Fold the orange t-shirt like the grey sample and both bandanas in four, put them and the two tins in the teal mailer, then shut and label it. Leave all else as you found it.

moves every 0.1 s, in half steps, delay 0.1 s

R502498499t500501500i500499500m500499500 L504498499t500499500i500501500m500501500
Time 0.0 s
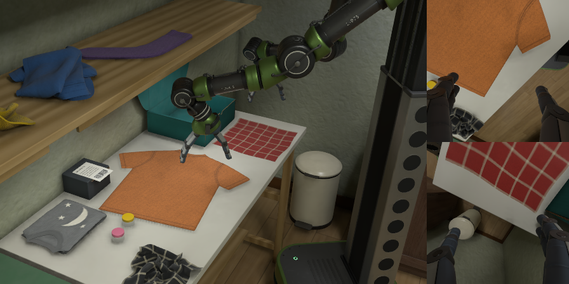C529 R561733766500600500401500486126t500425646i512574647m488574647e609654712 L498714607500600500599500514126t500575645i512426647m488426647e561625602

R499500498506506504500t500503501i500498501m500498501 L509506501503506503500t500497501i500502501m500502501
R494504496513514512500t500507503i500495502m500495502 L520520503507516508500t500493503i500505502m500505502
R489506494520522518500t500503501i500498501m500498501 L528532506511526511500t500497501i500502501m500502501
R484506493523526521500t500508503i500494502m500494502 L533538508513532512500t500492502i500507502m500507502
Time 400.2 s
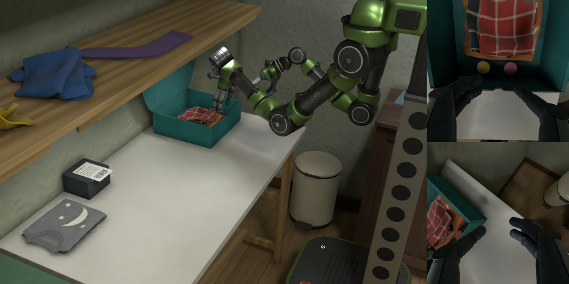C529 R552726761467591523591525532040t500471645i512528647m488528647e654722719 L513726728491599505549500587053t500536645i512465646m488465647e569703656

R490500491 L490498491 B498496500
R493500494 L493500494 B498497500
R496498495 L493498494 B499498500
hold
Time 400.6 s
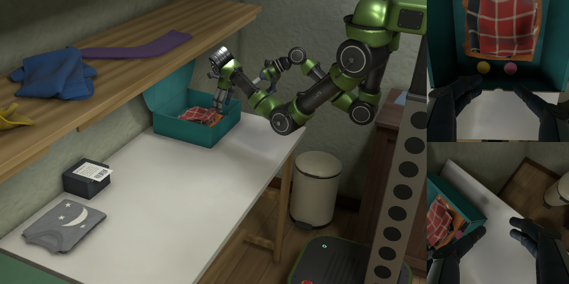C529 R552726761467591523591525532040t500471645i512528647m488528647e655722721 L513725728491599505549500587053t500536645i512465646m488465647e569702657

R499498496
hold
hold
hold
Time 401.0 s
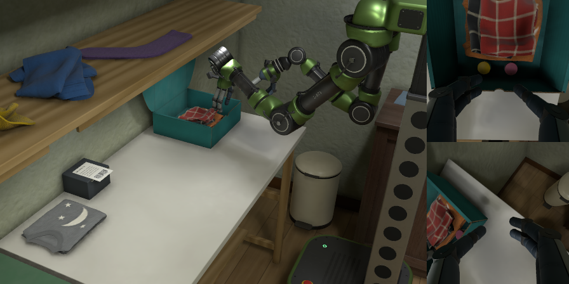C529 R552726761467591523591525532040t500471645i512528647m488528647e654722721 L513725728491599505549500587053t500536645i512465646m488465647e569702657

R495490509506492509500t500498500i500501500m500502500 L487494490506504509500t500501500i500499500m500499500
R488484518512484515500t500497500i500503500m500503500 L470492479511506517500t500502500i500498500
R482478524516480519500 L458490471516508524500
R479474528517478521500t500497500i500503500m500503500 L453488469517510528500m500498500
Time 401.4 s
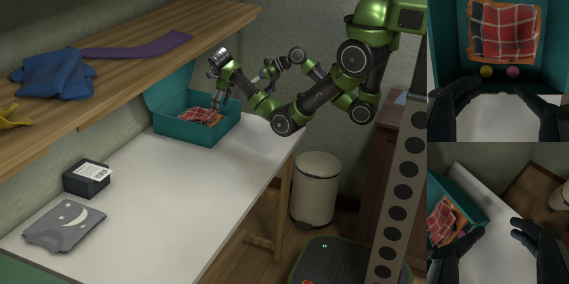C529 R550725763461589525588528537044t500469645i512530647m488530647e655722721 L510725727486599508551500586055t500537645i512464646m488465647e570703656

R475472529518476523500 L451484470518510529500
R469470531518476523500t500497500i500503500m500503500 L450480471520510529500t500502500i500498500m500498500
R461468531521474522500 L445472470522508528500
R452464532526474522500t500497500i500503500m500503500 L441468470524508529500t500503500i500498500m500498500
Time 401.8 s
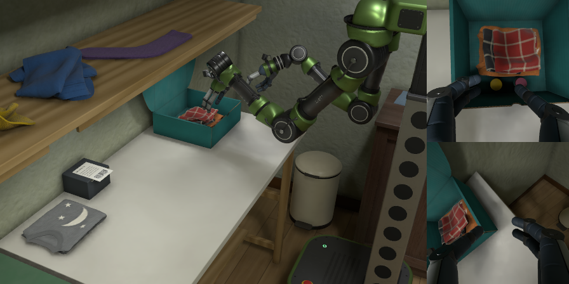C529 R545720768447580527578534552049t500466645i512532647m488532647e654722722 L501722722471594520556500583058t500538645i512463646m488463647e571706650

R442458534530472521500 L436460469525508531500i500498500
R438456533530472521500t500497500i500504500m500504500 L434456468526508533500i500498500m500497500
R432454535530470521500i500503500 L434452470526508533500m500498500
R430454536530470522500t500497500i500504500m500504500 L432452471528508532500t500502500i500498500m500498500
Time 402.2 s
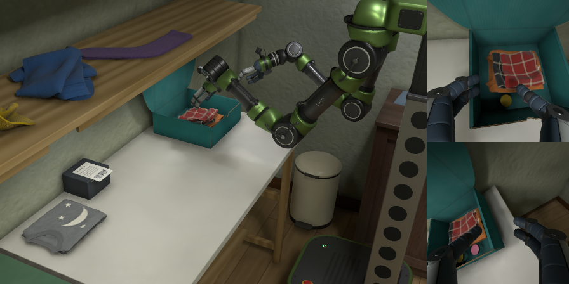C529 R535713773433569529565533569055t500463645i512535647m488535647e648721726 L490716717456583534560498580062t500540645i512461646m488461647e570708645

R430454536530470522500 L431450472527508530500
R430454536530472522500t500496500i500503500m500503500 L430450470527508530500t500502500i500497500m500498500
R430454536530472521500 L430450470528508532500
R429454537532472520500t500496500i500503500m500503500 L431450472528508532500t500502500m500497500
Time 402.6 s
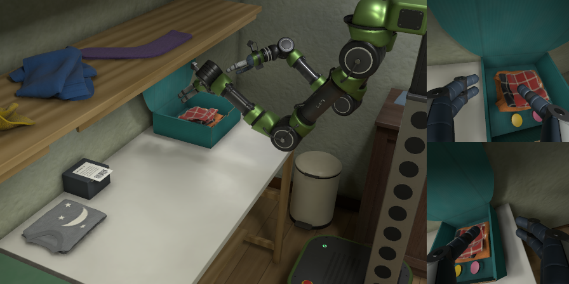C529 R523706779421555527548527584062t500460645i512539647m488539647e640719733 L478707713445568548564497577066t500542645i512459646m488459646e568708640

R429454537532472520500 L431450472528508532500m500498500
R429454537532472520500t500497500i500504500m500504500 L431450472528508532500t500503500i500498500m500498500
R430454536530470521500 L430452470527508530500
R430452536530470521500t500497500i500504500m500504500 L430452470525508531500i500497500m500498500
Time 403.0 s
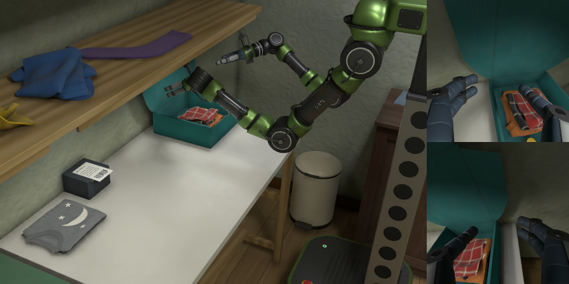C529 R510698785411541522531516594069t500457645i512542647m488542647e630714741 L466699709437549560568498573070t500544645i512457646m488457646e565707636

R429452539530470522500 L431450472528508532500m500498500
R433454537530474521500 L436454474525508531500
R454468525521480515500 L453466480520504522500
R477480511 L476480488
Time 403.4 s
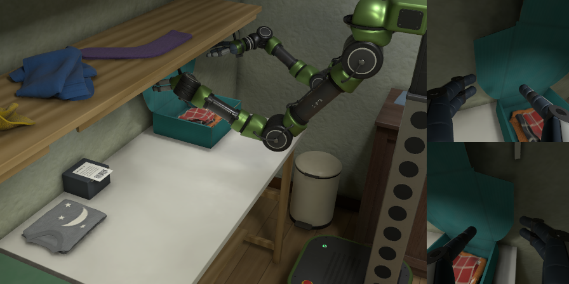C529 R498691791404527512514503599074t500454645i512545647m488545647e619707751 L455691704433528569572500570073t500545645i512455646m488456647e559704633

hold
hold
hold
R502500499 L502498499
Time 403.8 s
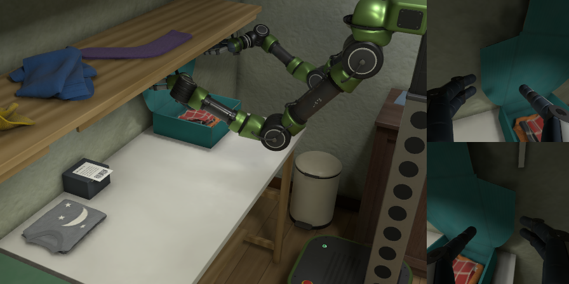C529 R496689792403524510510500599074t500454645i512545647m488545647e616704753 L453689703433524570572500570073t500545645i512455646m488455646e558703632

hold
hold
R502500499 L503498501
R502500499
hold
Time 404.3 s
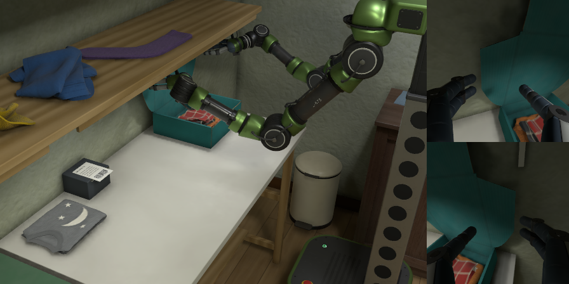C529 R496689792403524510510500599074t500454645i512545647m488545647e616704753 L453689703433524570572500570073t500545645i512455646m488455646e557703632

R502500499 L503500501
hold
hold
hold
R478496511501498502500 L478494511501502502500
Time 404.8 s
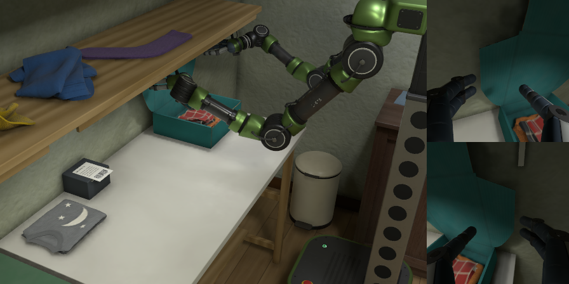C529 R496690792403524510510500599074t500454645i512545647m488545647e616704753 L453690704432524570572500570073t500545645i512455646m488455646e558703632

R453492523501496504500 L456492524503504503500
R431488532500496504500 L434488535504506505500
R427490533500496504500 L431490538503506503500
R439492520500496504500 L448492536
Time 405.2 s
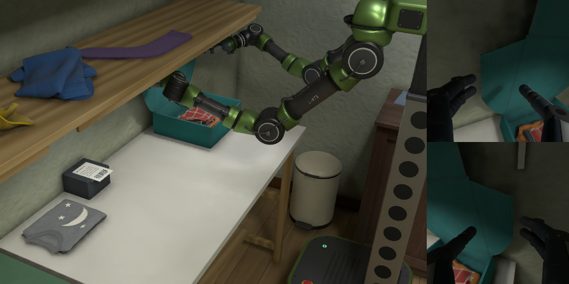C529 R490689795403522508509500600074t500454645i512545647m488545647e611699757 L447689707433522571573500568073t500545645i512455646m488455646e552698634

R457494504 L472494533
R475494491 L493494526
R487494484 L506496521501500502500
R492498480 L509496518
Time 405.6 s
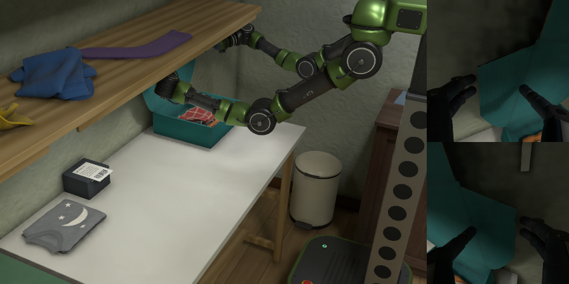C529 R480688797402521507507500600074t500454645i512545647m488545647e605692760 L440688713435521573574500567073t500545645i512455646m488455646e546691637

R492498480 L511498517
R494500485 L507498512
hold
hold
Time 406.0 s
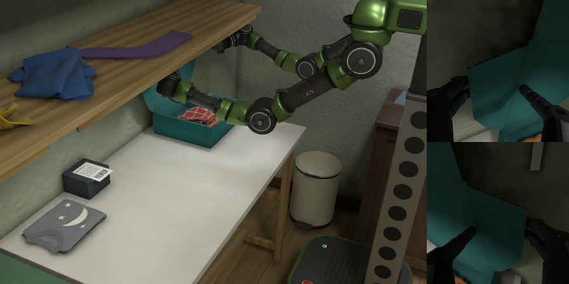C529 R479688794402521507507500600074t500454645i512545647m488545647e604692759 L441688716435521573574500567073t500545645i512455646m488455646e546691639

L504498499
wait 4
R504494499
hold
L503496497
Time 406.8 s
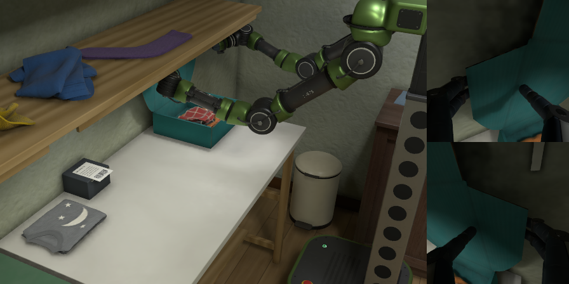C529 R479688794402521507507500600074t500454645i512545647m488545647e604693758 L441688716435521573574500567073t500545645i512455646m488455646e546691639

hold
hold
hold
R508498493500504500500 L512498497500496500500
R516498487500508500500 L520498496500492500500
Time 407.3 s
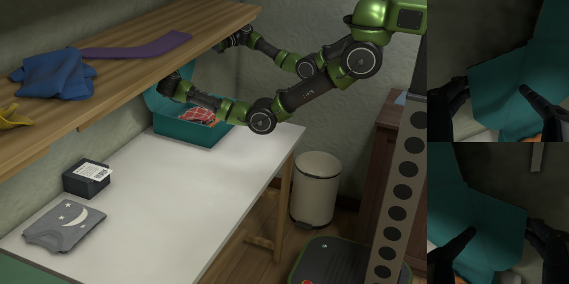C529 R479688794402521507507500600074t500454645i512545647m488545647e604693758 L441688716435521573574500567073t500545645i512455646m488455646e546691639

R521498483500512500500 L528498493500490500500
R525498481500512500500i500499500m500499500 L529498493500488500500i500501500
R524498480500512500500 L529498493500488500500m500501500
R522498479500512500500t500502500m500499500 L530498495500488500500m500502500
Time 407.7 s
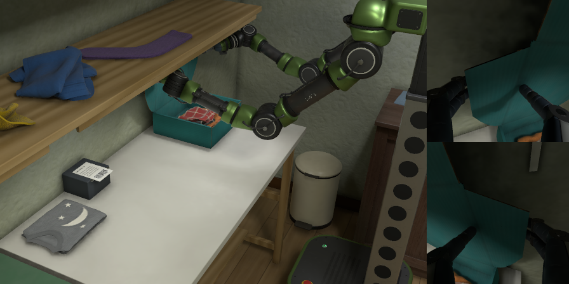C529 R482688792403521513513500599074t500454645i512545647m488546647e607697755 L445688715430521569570500571073t500545645i512455646m488454646e551696638

R519498477500512500500t500501500m500498500 L531500496500488500500m500503500
R519498477500512500500m500499500 L531500496500488500500t500499500i500501500m500501500
R521500477501510502500t500504500i500497500m500496500 L532500498502488499500t500495500i500504500m500504500
R518500476501510502500t500509500i500493500m500492500 L530500499500490500500t500491500i500506500m500507500
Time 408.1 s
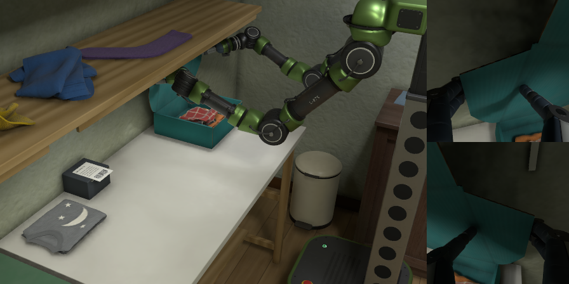C529 R485688789404521519520500598074t500455645i512544647m488548647e611702751 L449688714426521564565500576073t500545645i512456646m488453646e557701638

R518500474500510500500t500515498i500488499m500486499 L530500501500492500500t500487499i500510500m500512500
R517500472500508500500t500516498i500486499m500483499 L531500503500492500500t500488499i500511500m500514500
R516500470500506500500t500507499i500490500m500487500 L534500504t500495500i500509500m500510500
R517500467500504500500t500490502i500499501m500496501 L536500505501496502500t500508501i500503500m500506500
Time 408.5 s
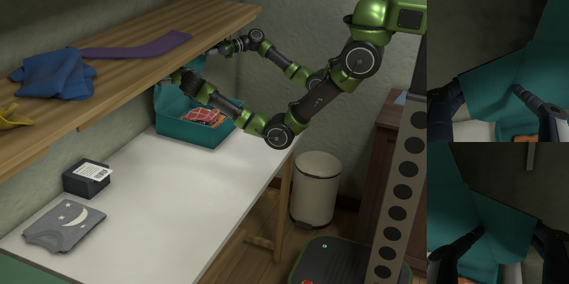C529 R489688786405521525525500597053t500471644i512540646m488542646e615706747 L453688713422521560561500579057t500532644i512458646m488456646e562705637

R518502469500504500500t500487502 L536502505501496502500m500505500
R518504469t500491501m500497500 L536504503t500507501i500502501m500506501
R517504472500500500500i500498500m500495500 L534504504500500500500i500503500
R517504472500498500500t500501500i500499500m500498500 L534504504500502500500t500499500i500502500m500503500
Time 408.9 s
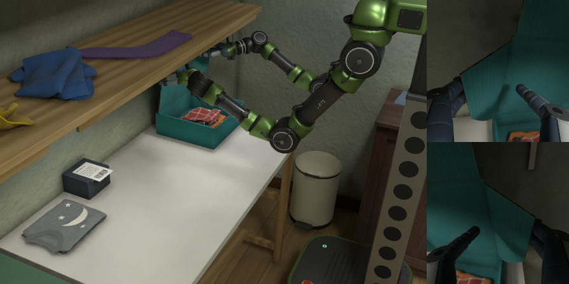C529 R492689782406521527527500596065t500460646i512541647m488542647e618709743 L458689713421520558559500581065t500540645i512458647m488457647e566708637

R517506472500494500500t500506500i500496500m500496500 L532504505500506500500t500493500i500505500m500505500
R516506474t500512498i500492499m500492499 L529506503t500487498i500509499m500509499
R512504480t500516497i500487499m500487499 L523504504t500484497i500513499m500514499
Rt500495500i500499500m500496500 L514502503t500505500i500501500m500504500
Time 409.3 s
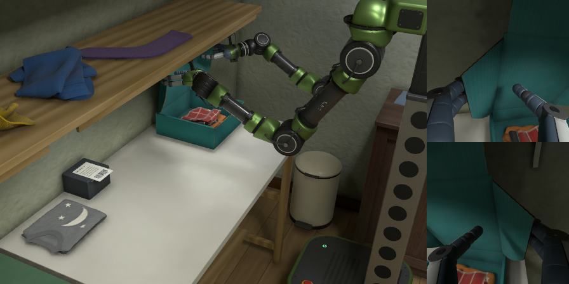C529 R494689778405521525525500597054t500468645i512538646m488541646e621710741 L463689714422520559561500579053t500531645i512463646m488460647e570710636

R503500492500498500500 Li500497501m500502500
Li500495501
Ri500503500m500498500 Li500497501
Rm500497500
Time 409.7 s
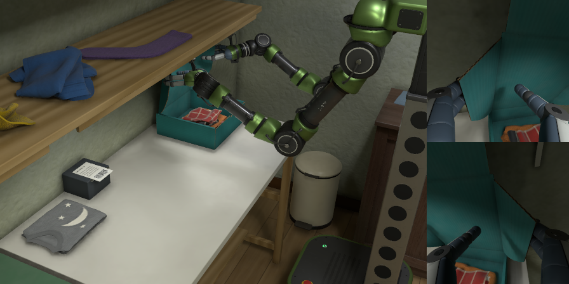C529 R495690777405521524525500597061t500462645i512538647m488540647e621711741 L464690714422520560561500579060t500538645i512462647m488460647e571710636

Ri500501500m500496500 Li500499500m500503500
Ri500499500 Li500501499
Rm500495500 Lm500504500
hold
Rm500494500
R503498497t500502500i500498500m500497500 L506500500500502500500i500501500
R506500489500496500500t500506500i500496500m500496500 L513500501500504500500
R509502484t500509499i500493499m500493499 L518502502500506500500t500498500m500502500
R512502480500494500500t500499500i500499500m500497500 L522502502500506500500t500494500i500504500m500505500
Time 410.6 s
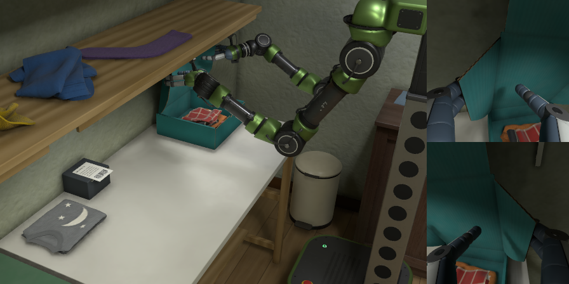C529 R495690776405521523524500597057t500464645i512537647m488540647e622711741 L465690714423520561562500578061t500539645i512462646m488460647e571711636

R511502478500492500500t500497500m500496500 L524504501502508499500t500491499i500507499m500508499
R513504478500488500500m500495500 L525504503502510499500t500487498i500511499m500513499
R513504480500486500500i500498500m500492499 L525504503500514500500t500503500i500502500m500505500
R512504480500484500500i500497500m500491499 L522504502500516500500t500507501m500504500
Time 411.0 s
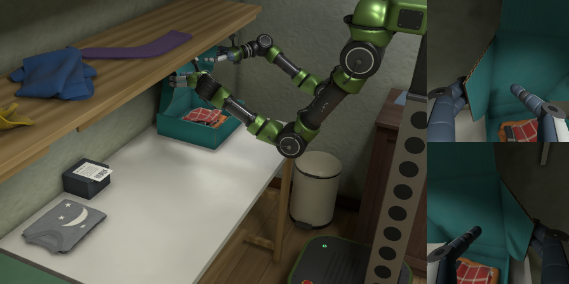C529 R497691773404521519519500598060t500463645i512538647m488541647e623712740 L468691715426520564566500576046t500528644i512466646m488463646e572711635

R512506482500484500500t500502500i500498500m500497500 L522506502500516500500t500507501m500503500
R510506481500482500500t500509499i500493499m500494500 L522506502500518500500m500505500
R512508480500482500500t500515497i500489498m500490499 L522508502499518498500t500497500i500502500m500503500
R510506481498480501500t500519495i500483497m500484498 L520508503499520498500t500493499i500506499m500505499
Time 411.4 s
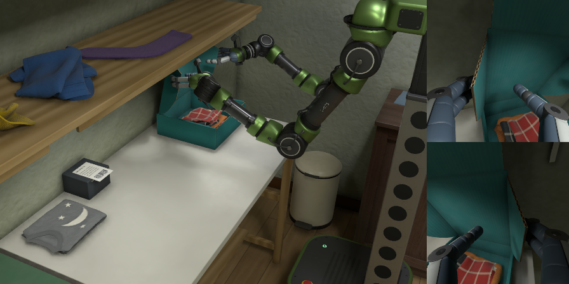C529 R499691770403521511511500599053t500468645i512537646m488539647e624712741 L472691715432520570572500570056t500535645i512463646m488462647e572712634

R510506483498480501500t500494501i500497500m500496500 L520508503500520500500t500489498i500509499m500509499
R510506483500480500500t500488503m500500501 L518508502500520500500t500487497i500512498m500512498
R510508483500480500500t500488503i500502501m500502501 L518508502500520500500t500505501i500503500m500503500
R509508484500480500500i500500501 L518508502500520500500i500501501
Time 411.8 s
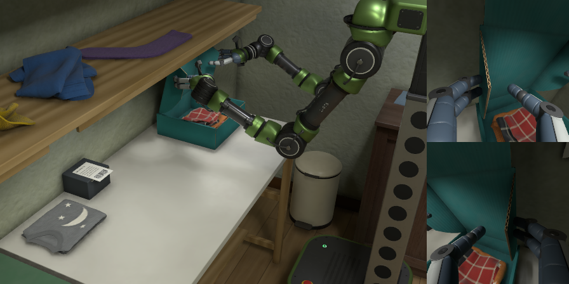C529 R501693768402521500500500600049t500468645i512534646m488534647e624712742 L475693715440521577579500562039t500524643i512467646m488468646e571711634

R509508486500480500500i500498501 L520508501500520500500m500499501
R509510486500482500500m500498500 L517508500500518500500
R510510487500482500500i500495500 L517510500501518497500i500504500
R510510487500484500500i500494500m500497500 L516510498499516498500i500505500
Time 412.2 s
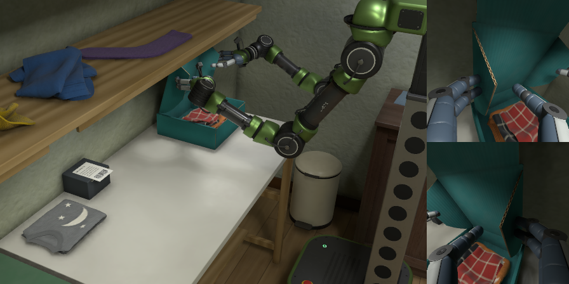C529 R502694766402521492491500600052t500466645i512537647m488535647e623711743 L477694715447520582584501554052t500533645i512463647m488466647e570710633

R509508490500486500500 L514510499499514498500i500506500m500502500
Ri500493499m500498499 L510506498500510500500i500507500
R504502494i500492499 Li500508499m500501500
Rm500500499
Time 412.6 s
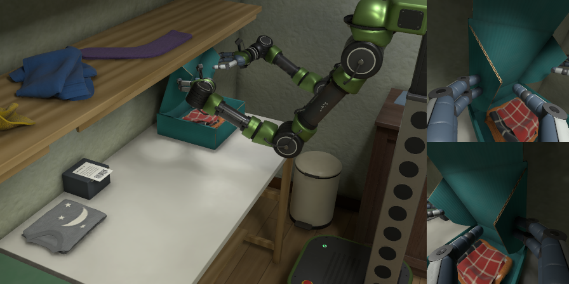C529 R504695764403520485484500599051t500466645i512536647m488532647e623711744 L480695715453521586588500548051t500534645i512463647m488467647e569710633

Ri500491499m500501500 Li500509499
Li500509499
Ri500490498 L505500502i500510499
R505504496500494500500i500489498 L508504499500504500500
R510508494500492500500 L512508497500508500500i500510498
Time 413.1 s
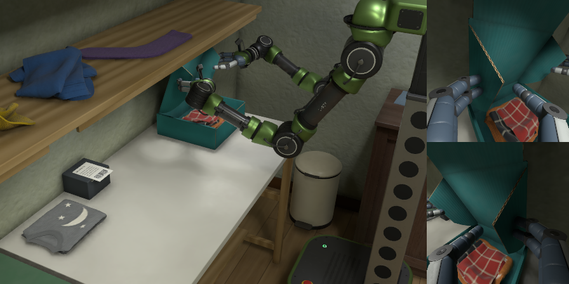C529 R504695764403521484484500599051t500466645i512536647m488533646e623711744 L480695715453520586588500548051t500534645i512464647m488467647e569710633

R516510492500490500500 L515510494500510500500i500510498
R518512491500490500500i500489499 L518512491500510500500i500510498
R520514490500488500500 L520514490500510500500
R520518490500488500500 L522516489500512500500i500510499
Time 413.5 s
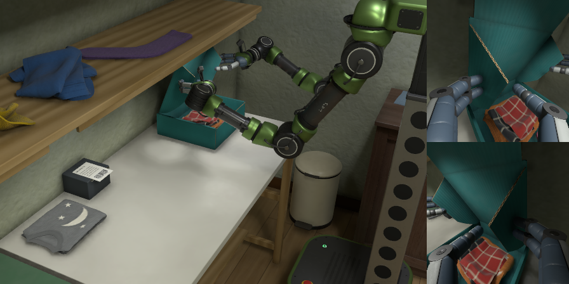C529 R505696764404520481481500598050t500466645i512534646m488533646e624711744 L481697714456520588589500545050t500534645i512466647m488467647e569710632

R522520489500488500500 L522518489499512498500
R522520489499490498500 L522520489499512498500
R522520489499490498500 L519520488500510500500i500507499
R522520489500492500500i500496499 L519522488500508500500i500504499
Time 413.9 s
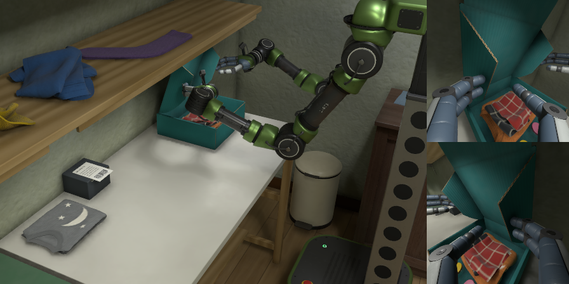C529 R509700762405521475475500597047t500466645i512528646m488533646e625712744 L485700712462521590592500539047t500534645i512471646m488467647e570711631

R520522490500492500500i500498499 L519520488500508500500i500502499
R520520490500494500500i500499500 L520520490i500501500
R519520493500494500500i500504500 L519520488500506500500i500496501
R519520493i500506501 L517522489i500494501
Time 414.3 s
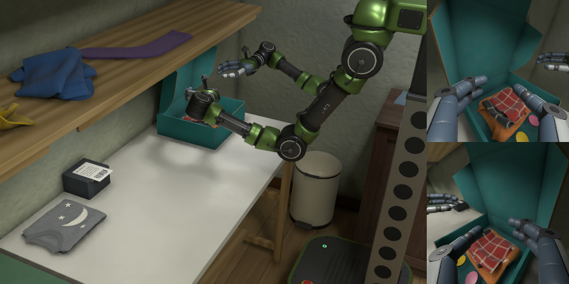C529 R512703761406521471471500596046t500466645i512526645m488533646e627713743 L487703711465521592593500536046t500534645i512474645m488467647e571712630

R519522493500496500500i500506501 L517522489500504500500i500494501
R519524493500496500500i500504501 L518522491
R517522493 L516522492
R515520494 L514522492
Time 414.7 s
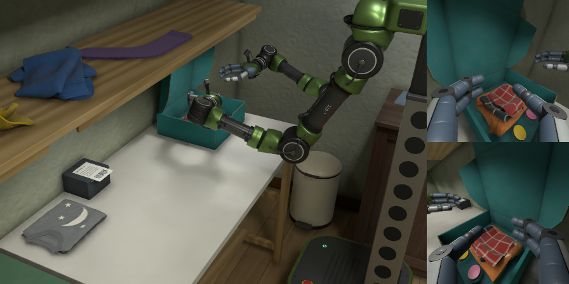C529 R515707759407521469468500595049t500466645i512532647m488533646e629714742 L490707709468521592594500533049t500534645i512468647m488467647e574713629

R512520493 L512520493
R512520493 L512518493
R510514494 L509514494
hold
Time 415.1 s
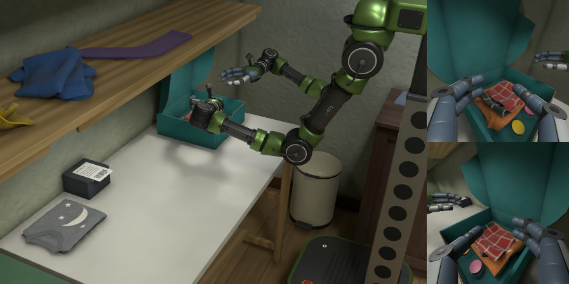C529 R517711758407521468467500595049t500466645i512532647m488533646e631715741 L492711708468521592594500533049t500534645i512467647m488467647e576714628

L504502499
hold
hold
R496474527503504501500t500502500i500498500m500498500 L476474488499498503500t500498500i500502500m500502500
R490450556504506500500t500504500i500497500m500497500 L451450474498494505500t500496499i500504499m500504499
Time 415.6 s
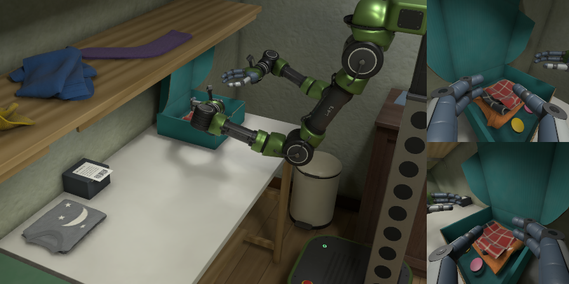C529 R518712758407521468467500595049t500466645i512532647m488533646e631715741 L493712708468521592594500533049t500534645i512467647m488467647e577715628

R486432579507508502500t500503500i500497500 L430432463498492507500t500497500i500503500m500504500
R486428585507510502500t500504499i500496499m500497499 L422426462498490507500t500495499i500504499m500504499
R487426587507510502500t500511497i500490498m500491498 L422426460498490505500t500488497i500509498m500510498
R486424585507510502500t500504500i500495500m500496500 L422424462496490506500t500496501i500504500m500505500
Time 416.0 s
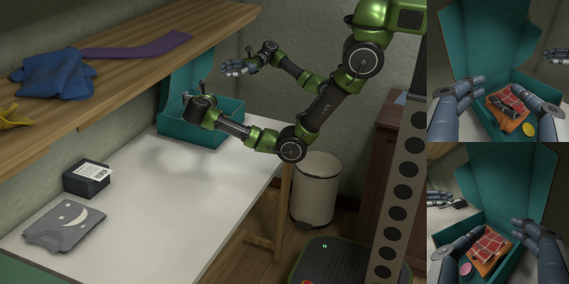C529 R515703769406521473471497596043t500470645i512529647m488530646e627712747 L483703703464520591593503536042t500530645i512471646m488471646e569711628

R483428578507510502500t500502501m500497501 L427428467497490508500t500501501i500500501m500500501
R477436567505510502500t500500501i500499500m500500501 L431436478498490507500t500497500i500503500m500503500
R468448549505508502500t500509498i500493498m500493499 L441450498t500498501i500502501m500502501
R458460530t500501500i500499500m500499500 L453462517499496503500t500496499i500503499m500503499
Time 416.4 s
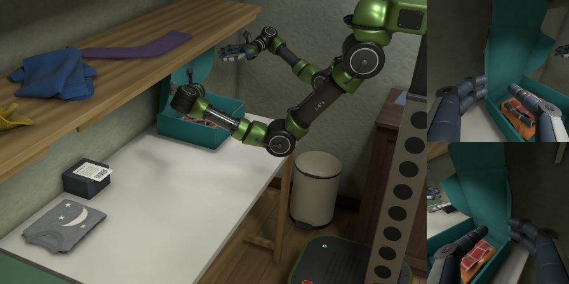C529 R512692782405521478477493597033t500475645i512524646m488525646e621706755 L470692697458521589591507541033t500525645i512475646m488476646e559705627

R450474509t500504499i500496499m500496499 L463474536t500490497i500508498m500509498
R447482495t500498502i500500501m500499501 L473482545t500498500i500502500m500502500
R460490492t500504500i500498500m500497500 L482488537t500494499i500505499m500506499
Rt500510497i500493498m500492498 Lt500505502i500498501m500497501
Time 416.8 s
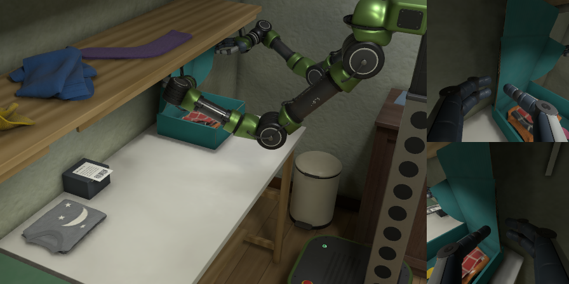C529 R504687786404521480478492597024t500479644i512520645m488521646e615700759 L463687701457521588590508543019t500517643i512481645m488482645e552699630

Rt500498501i500501501m500500501 Li500498501m500497501
Rm500502501
Lt500502501
hold
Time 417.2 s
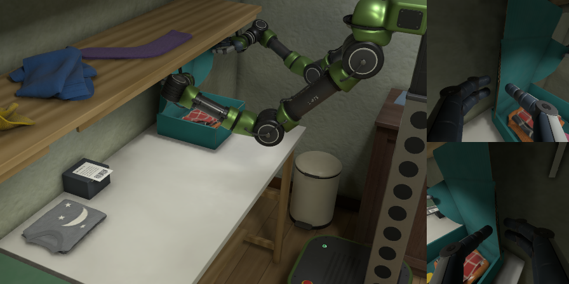C529 R501686785404521481479492597022t500480645i512519646m488519646e614699759 L462686704457521588590508543025t500521645i512479646m488480646e551698631

Rt500505500i500495500m500495500 Lt500496500i500504500m500505500
Rm500495500 Lt500495500
Rt500503500i500498500m500498500 Lt500495500i500505500m500505500
Rt500504498i500497499m500497499 Lt500498500i500501500m500501500
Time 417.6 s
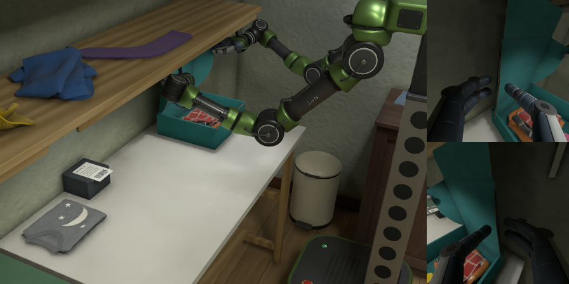C529 R501686785404521481479492597021t500480646i512519647m488518647e614699759 L462686704457521588590508543022t500520645i512481646m488481647e551698631

Rt500501500i500499500m500499500 Lt500494498i500504499m500504499
Rt500504499i500497499m500497499 Lt500498500i500501500m500502500
Rt500501501i500498501m500498501 Lt500495498i500504499m500504499
Rt500504500i500496500m500496500 Lt500497501i500504501m500504501
Rt500504501i500496501
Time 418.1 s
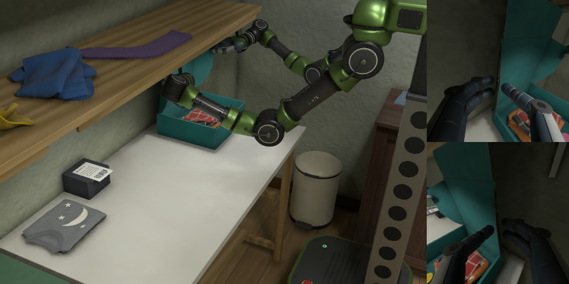C529 R501686785404521481479492597012t500485645i512514646m488514646e614699759 L462686704457521588590508543011t500514645i512485646m488487646e551698631

Rt500504500i500495500m500495500 Lt500498501i500504500m500504500
Rt500505500i500495500m500496500 Lt500496501i500505500m500506500
Rt500505500i500494500m500496500 Lt500495500i500505500m500506500
Rt500505500i500494500m500495500 Lt500495500i500505500m500501500
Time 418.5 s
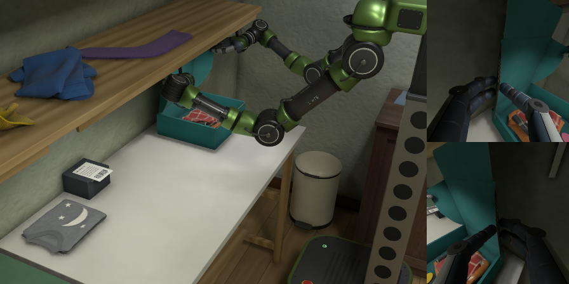C529 R501686785404521481479492597003t500490645i512510647m488510647e614699759 L462686704457521588590508543003t500510646i512490647m488491647e551698631

Rt500501500i500498499m500499500 Lt500497498i500502499m500503498
Rt500505497i500495497m500496498 Lt500493496i500505497m500507496
Rt500511494i500491495m500493496 Lt500489494i500509495m500511495
Rt500513493i500489495m500491496 Lt500487494i500509496m500511496
hold
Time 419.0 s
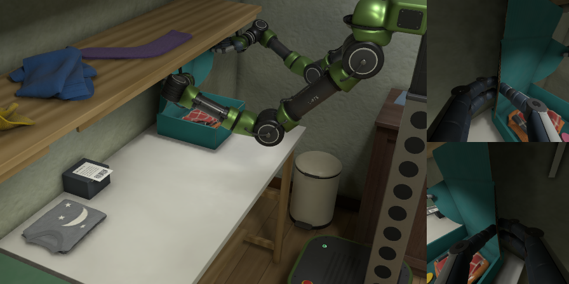C529 R501686785404521481479492597000t500492645i512508647m488508646e614699759 L462686704457521588590508543000t500508645i512493646m488493646e551698631

Rm500491496
Lm500511495
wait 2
R504498488497512499500t500515493i500487494m500489495 L512500504501488497500t500485493i500511495m500513494
R506500476497524497500t500515492m500488494 L523500508500474496500t500484492i500512495m500514494
R508500467495534498500 L531502513500466496500
R509502464495538498500t500515492i500486494 L534502515500462496500m500514493
